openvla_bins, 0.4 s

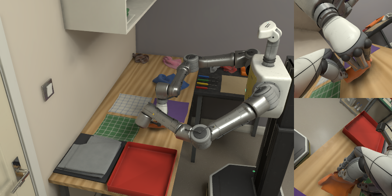R 107 152 1873, 7 56 83, -13 83 -55, 0, tips 17 40 134, 27 52 135, 4 51 135, -11 51 131. L 25 146 1882, 7 54 84, -14 84 -53, 0, tips 17 -43 135, 18 -58 136, 6 -55 135, -11 -52 132. Base. Camera 1195, 0 -85 -53

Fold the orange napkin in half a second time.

124 160 118 128 128 128 0 128 128 128 128 128 128 128 128 128 128 128 128 124 161 119 128 128 128 0 128 128 128 128 128 128 128 128 128 128 128 128 128 128 128
